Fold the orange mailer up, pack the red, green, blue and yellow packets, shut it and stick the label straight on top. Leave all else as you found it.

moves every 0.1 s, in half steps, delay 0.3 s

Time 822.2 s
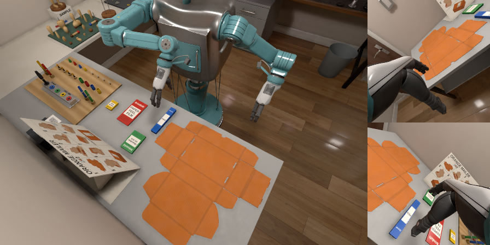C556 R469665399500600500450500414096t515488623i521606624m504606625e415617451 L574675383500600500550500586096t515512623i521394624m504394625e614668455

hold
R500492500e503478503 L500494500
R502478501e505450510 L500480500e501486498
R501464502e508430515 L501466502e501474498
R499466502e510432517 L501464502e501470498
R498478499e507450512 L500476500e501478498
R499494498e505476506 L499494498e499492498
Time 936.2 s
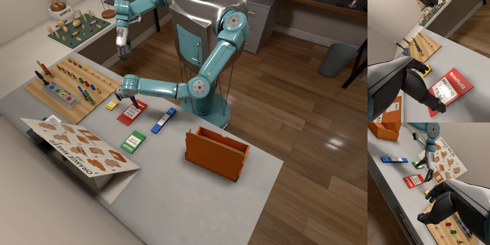C556 R415664475500600500475500403045t515517625i521577626m504577625e407652560 L419691413500600500582500443096t515510623i521396625m504396625e507653399

Lm500501500
Lt500501500i498500500m499515499
Li496499500m500545484
Lt501501500i495499499m501553465
Lt501501500m502542453
Lm502519464
hold
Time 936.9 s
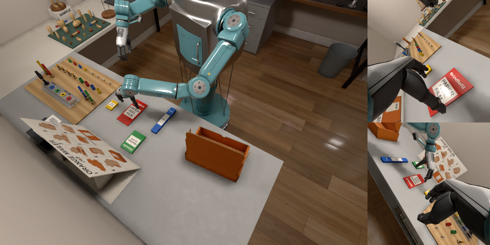C556 R415664475500600500475500403045t515517625i521577626m504577625e407652560 L419691413500600500582500443080t515511623i518396624m504438611e507653399

hold
hold
L500518500t499498500i499497499m500500499
L500540500
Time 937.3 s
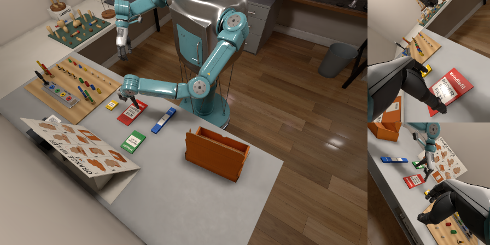C556 R415664475500600500475500403045t515517625i521577626m504577625e407652560 L419691413500600500582500443069t516512623i516399625m506456575e507653399

L500560500
L499568498
L500560500
L500544500
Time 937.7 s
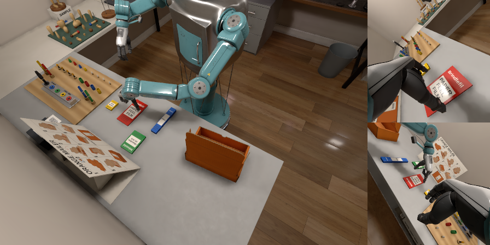C556 R415664475500600500475500403045t515517625i521577626m504577625e407652560 L419698413500600500582500443069t515510623i515396624m506456574e508656400

L500532500
L500522500
hold
L500502500
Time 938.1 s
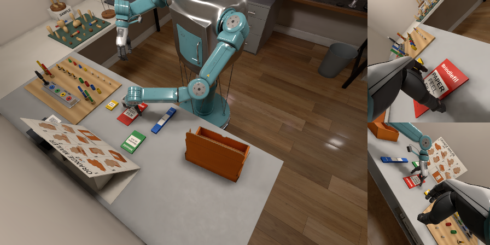C556 R415664475500600500475500403045t515517625i521577626m504577625e407652560 L419708413500600500582500443069t515510623i515396624m506456574e508660403

hold
Lt501500500
Lt500492502i500503501
Lt500490501i500505501
L500502500
Li500505501
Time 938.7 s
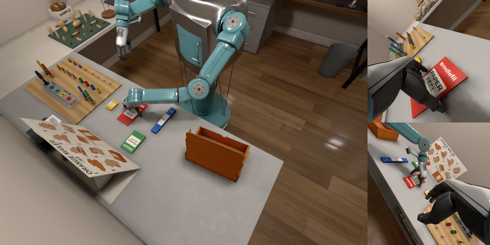C556 R415664475500600500475500403045t515517625i521577626m504577625e407652560 L419710413500600500582500443068t515510623i515396624m506456574e508660403

Lt500493500i500506500
Lt500493499i500506500
Lt500493497i500505500
Lt500494499i500503501
Lt500493502i500508502m500500498
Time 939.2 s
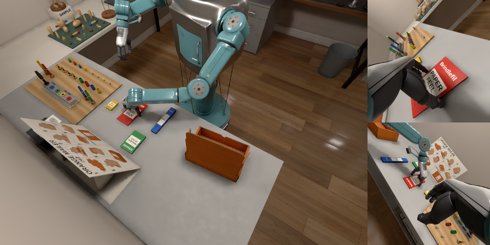C556 R415664475500600500475500403045t515517625i521577626m504577625e407652560 L419709413500600500582500443056t515501624i515402625m506456574e508660403

Lt500492503i500510502m500500497
Li500511502m500500497
Lt501490501m500500497
Li501510501m500500497
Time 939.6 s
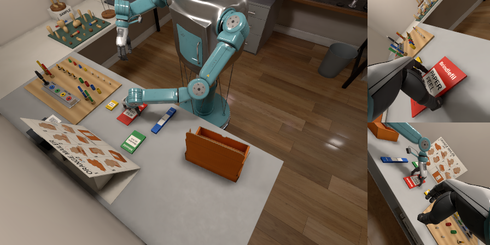C556 R415664475500600500475500403045t515517625i521577626m504577625e407652560 L419709413500600500582500443054t515498623i515402625m506456573e508660403

hold
Lt500491500m500500497
hold
L502500499m500500497
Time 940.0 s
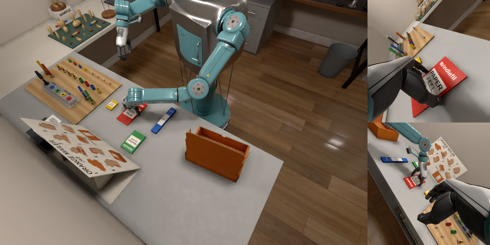C556 R415664475500600500475500403045t515517625i521577626m504577625e407652560 L419709413500600500582499443053t515498625i515403625m506456569e507660403

L501494498
L500480500m500500497
L499462502
L504436507
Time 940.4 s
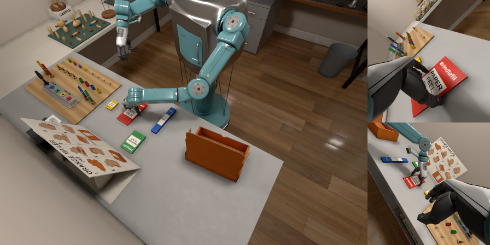C556 R415664475500600500475500403045t515517625i521577626m504577625e407652560 L419709413501600500582499443053t515498624i515403625m506456566e508660403

L511414514m500499498
L521398521
L533390524500496500500e516470465
L555400510500484500500
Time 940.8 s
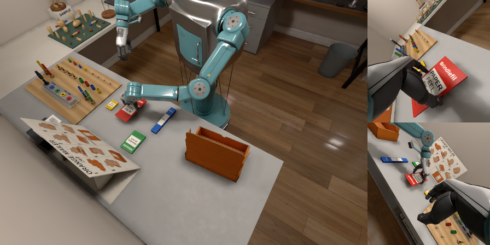C556 R415664475500600500475500403045t515517625i521577626m504577625e407652560 L420696414500600500582500443054t515498624i515403625m506456564e509657400

L581418494502474499500
L600432479502464499500
L608438471501460498500
L611442470501458498500
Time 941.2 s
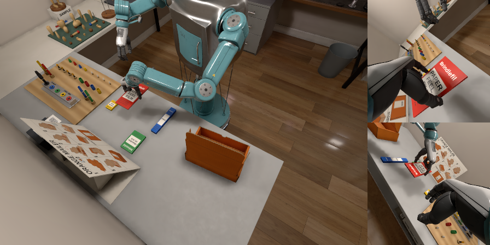C556 R415664475500600500475500403045t515517625i521577626m504577625e407652560 L431675417499600500588500452054t515498624i515403625m506455563e517653391

L613444470502458499500
L615450469502456499500
L613456468501456498500
L595468474501464498500
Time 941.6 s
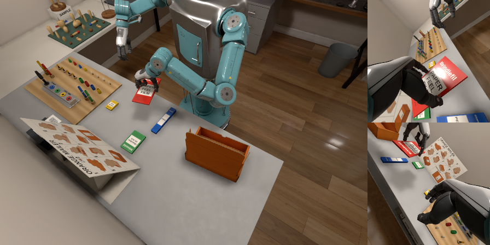C556 R415664475500600500475500403045t515517625i521577626m504577625e407652560 L455662411499600500598501481054t515498624i515403625m506455563e537650383

L568478480501474498500
L536490490501486498500
hold
hold
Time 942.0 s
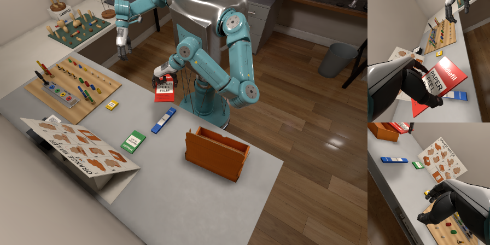C556 R415664475500600500475500403045t515517625i521577626m504577625e407652560 L475655405499600500600501507054t515498624i515403625m506455563e554645379

L498498499501500498500
hold
L500500500
B500501501
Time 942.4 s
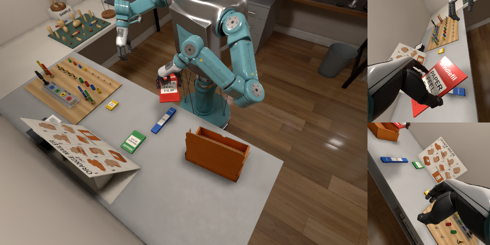C556 R415664475500600500475500403045t515517625i521577626m504577625e407652560 L476654405500600500600500509054t515498624i515403625m506455563e556644379

B502504508
B507510520
Lt502491501i500510502 B511518535
B515525548
B518530558
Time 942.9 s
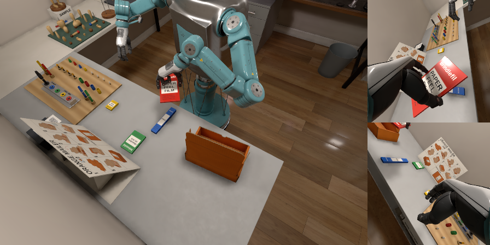C556 R416664472500600500476500403045t515517625i521577626m504577625e406652554 L478654403500600500599500511054t515498624i515403625m506455563e559644378

B520534566
Lt499490500 B521536570
B521537572
B521536570
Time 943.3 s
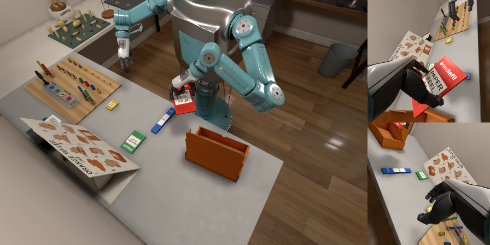C556 R426664442500600500492500400045t515517625i521577626m504577625e403652518 L498654384500600500597500526054t516499625i515403625m506455563e584644371

B520533565
B517528556
B514523546
B510517533
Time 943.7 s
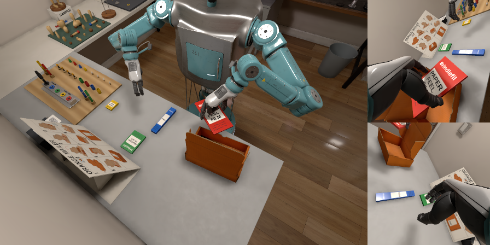C556 R447664403500600500513500401045t515517625i521577626m504577625e408652474 L530654362500600500589500546054t515498624i515403625m506455563e617644368

B506509519
hold
hold
hold
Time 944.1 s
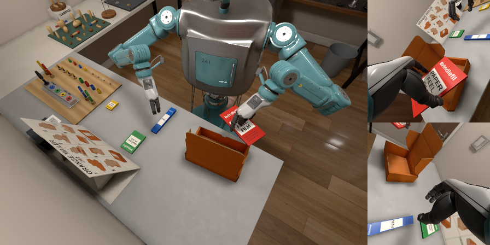C556 R463664383500600500526500403045t515517625i521577626m504577625e414652452 L551655352500600500582500557054t515498624i515403625m506455563e633644369

hold
hold
hold
R482504497500488500500t500499500i500501500m500501500
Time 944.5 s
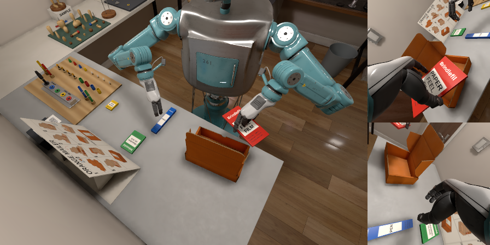C556 R463664383500600500526500403045t515517625i521577626m504577625e414652452 L551654353500600500582500557054t515498624i515403625m506455563e632644369

R465510492500474500500t500494500i500507500m500507500
R443514488500460500500t500488500i500512500m500512500
R426518483500448500500t500484500i500516500m500516500
R418520480500442500500t500482500i500516500m500517500
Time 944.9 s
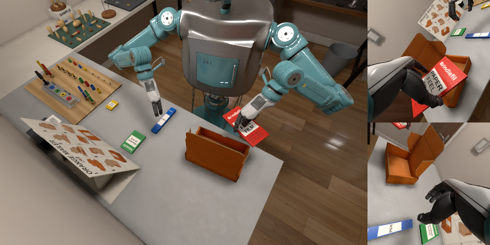C556 R461665382500600500532500405046t515516625i521577626m504577625e413651455 L551654352500600500582500557054t515498624i515403625m506455563e633644369

R420522481500442500500t500486500i500513500m500513500
R423526478500446500500
R427538472499454502500
R438564461499470502500
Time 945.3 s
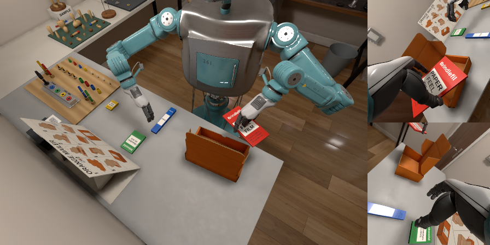C556 R446669378500600500565500424083t515497625i521596626m504596626e411648457 L551654352500600500582500557054t515498624i515403625m506455563e633644369

R451586453499486502500m500501500
R463582456499494502500
R474562467
R487534482
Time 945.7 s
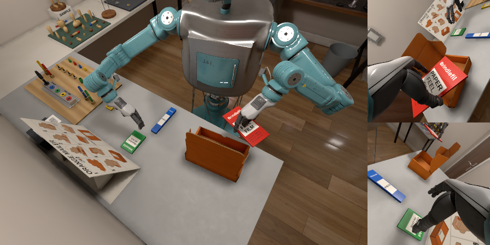C556 R432680371501600501583500445093t515493624i521601626m504601626e415651448 L551654352500600500582500557054t515498624i515403625m506455563e633644369

hold
hold
hold
hold
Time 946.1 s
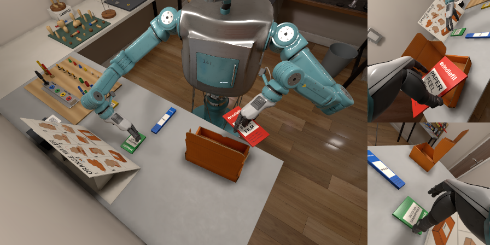C556 R427691366500600500584500446093t515493624i521601626m504601626e417653444 L551654352500600500582500557054t515498624i515403625m506455563e633644369

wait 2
R498498501
hold
R500500500
hold
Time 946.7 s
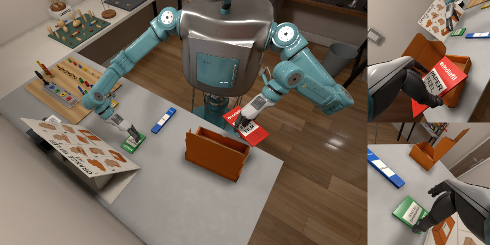C556 R427690366500600500584500446093t515493624i521601626m504601626e417653444 L551654352500600500582500557054t515498624i515403625m506455563e633644369

R500504500i500501500
R500518500
R498536499
R498554501
R496566501
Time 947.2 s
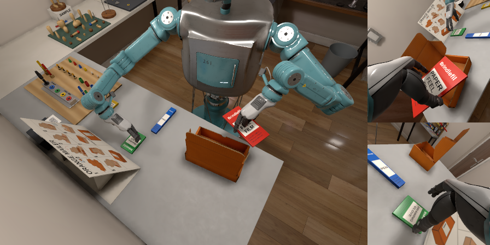C556 R427691366500600500584500446093t515493624i521601626m504601626e418653444 L551654352500600500582500557054t515498624i515403625m506455563e633644369

R498560499
R500544500
R498528499
R500520500
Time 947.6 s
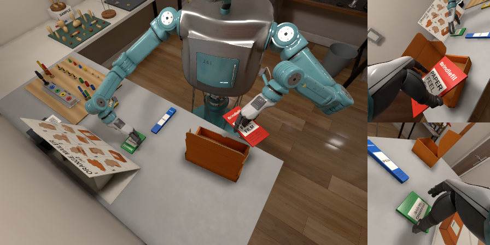C556 R426703366500600500584500446093t515493624i521601626m504601626e420657444 L551654352500600500582500557054t515498624i515403625m506455563e633644369

R500512500
hold
hold
Rt500506500i500499499m500495500
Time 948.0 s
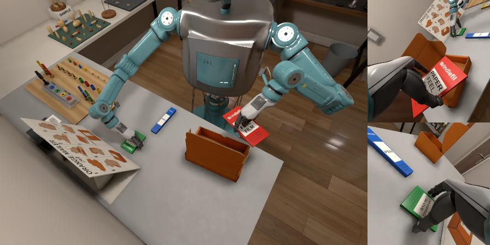C556 R426709366500600500584500446093t515493624i521601626m504601626e421659444 L551654352500600500582500557054t515498624i515403625m506455563e633644369

hold
hold
Rt500505500i500502499m500495500
Rt500505500m500495500
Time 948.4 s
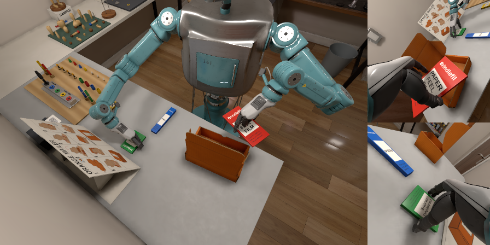C556 R426709366500600500584500446086t515497624i521597627m504599625e421659444 L551654352500600500582500557054t515498624i515403625m506455563e633644369

Rt500505500i500504498m500495500
Rt500505500i500508498m500495500
Rt500505500m500495500
Rt500505500m500495500
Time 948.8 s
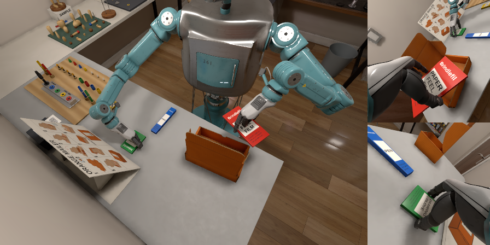C556 R426709366500600500584500446077t515503624i521596627m504594625e421659444 L551654352500600500582500557054t515498624i515403625m506455563e633644369

Rt500502500i500501499m500499500
Rt500506500i500497501m500498500
Rt500510500i500494502m500496500
hold
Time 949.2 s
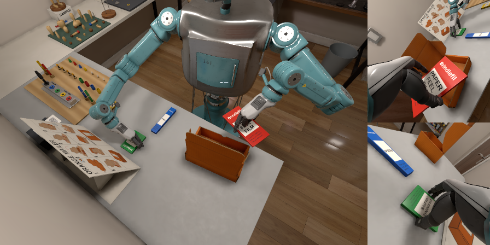C556 R426709366500600500584500446077t515505624i521603625m504592625e421659444 L551654352500600500582500557054t515498624i515403625m506455563e633644369

Rt500510500i500496501m500494500
Rm500493500
hold
Rm501492500
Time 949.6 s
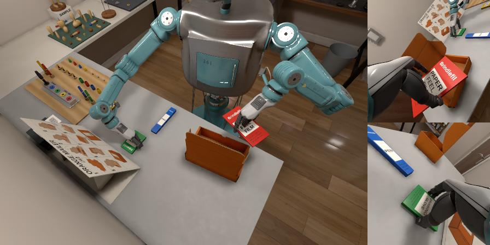C556 R426709366500600500584500446071t516508624i521597627m504593625e421659444 L551654352500600500582500557054t515498624i515403625m506455563e633644369

R500498500t499508500 L503502497
R500494500 L509506490
R500484500 L518512480
R500472500 L525516472
R503454503 L530520467
R507432510 L531520465
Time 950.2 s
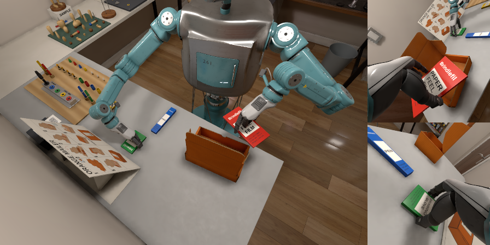C556 R426708366500600500584500446071t516508625i521596627m504593625e421658444 L552655351500600500582500557054t515498624i515403625m506455563e635644371

R511410518500502500500 L531520465
R519396526 L530520467
R526402526500510500500 L530520467
R532424518501526498500 L531520465
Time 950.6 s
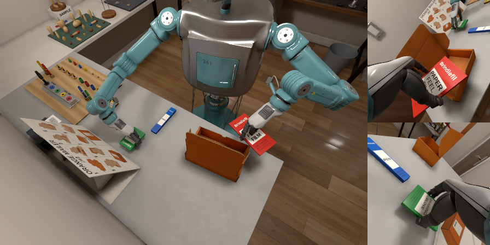C556 R427696367500600500584500446071t515508625i521596627m504593625e417655447 L558659344500600500582500557054t515498624i515403625m506455563e641644376

R536448506501540498500 L531520465
R535462500501548498500 L531520465
R537470496501554498500 L528520467
R538478497501556498500 L530520467
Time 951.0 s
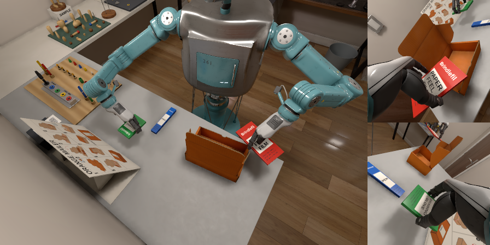C556 R433678372499600500576500435071t515508625i521596627m504593625e413651453 L565664337500600500582500557054t515498624i515403625m506455563e645643379

R538488497500552500500 L530520467
R534494497498546499500 L530520467
R523498498499534498500 L525518470
R511500499501518498500 L522514475498498499500
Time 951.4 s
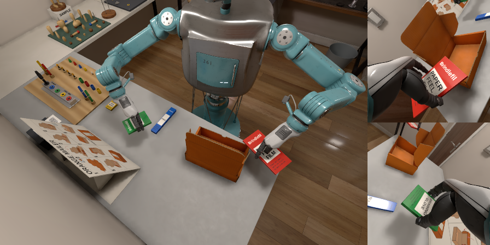C556 R441672371500600500546500411071t515508625i521596627m504593625e413651455 L572668329500600500582500557054t515498624i515403625m506455563e648642382

L513508485
L506502493
hold
hold
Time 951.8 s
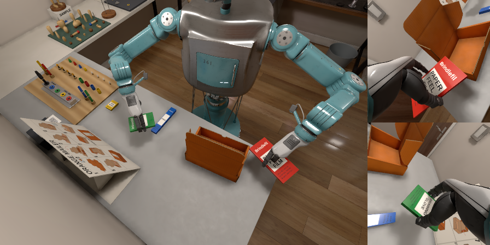C556 R445671371500600500526500404071t515508625i521596627m504593625e413652455 L577672324500600500582500558054t515498624i515403625m506455563e648642383

hold
hold
L498500501
hold
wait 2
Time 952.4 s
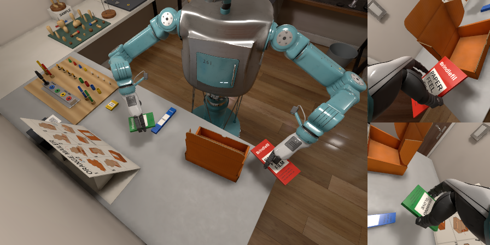C556 R445671371500600500527500404071t515508625i521596627m504593625e413652455 L577672323500600500581500558054t515498624i515403625m506455563e648642383

B496503496
B487511485
B476522471
R505498504 L503498503 B469529463
B469529463
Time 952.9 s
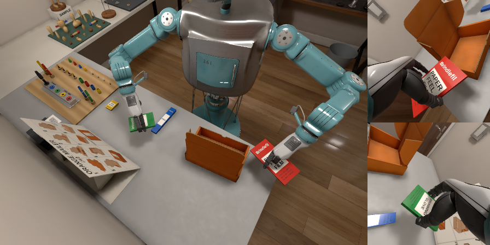C556 R445672372500600500526500403071t515508625i521596627m504593625e416652459 L576672324501600500582500557054t515498624i515403625m506455563e649642382

B477522471
B489511485
hold
hold
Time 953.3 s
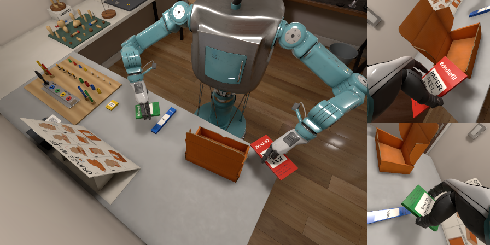C556 R452671391500600500516500401071t515508625i521596627m504593625e431652480 L577672329500600500588500548054t515498624i515403625m506455563e655642379

hold
hold
hold
hold
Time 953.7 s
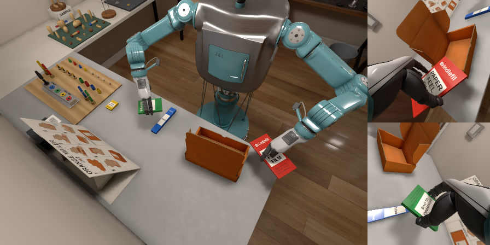C556 R452672393500600500514500401071t515508625i521596627m504593625e431652481 L576672329500600500588500547054t515498624i515403625m506455563e655642378

L479502521500488500500
L457506546500472500500
L431512572501456498500
L412514589502446501500
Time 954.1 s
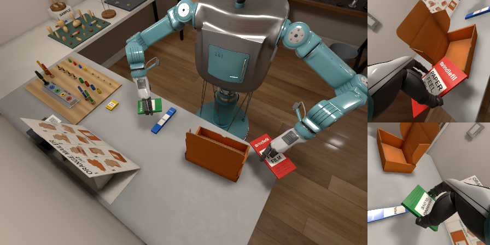C556 R452672393500600500514500401071t515508625i521596627m504593625e431652481 L575672330500600500587500550054t515498624i515403625m506455563e654643378

L402514592499442502500
L401514582499444502500
L396520543499458502500
L392530500500474500500
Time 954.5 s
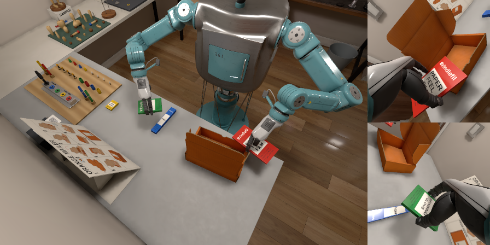C556 R452672393500600500514500401071t515508625i521596627m504593625e431652481 L558675348501600500563499577054t515498624i515403625m506455563e641654374

L400544471
Rt498509500i501500500m500493500 L417556461
L449572467499500502500
L478584477
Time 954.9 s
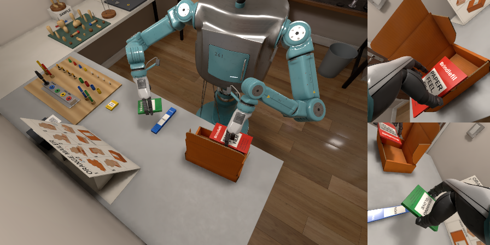C556 R452672393500600500514500401071t515508625i521596627m504593625e431652481 L536681351501600500545500589054t515498624i515403625m506455563e613663370

L494584484
Rt500508500i499499500 L499576489
L502560494
L501544498
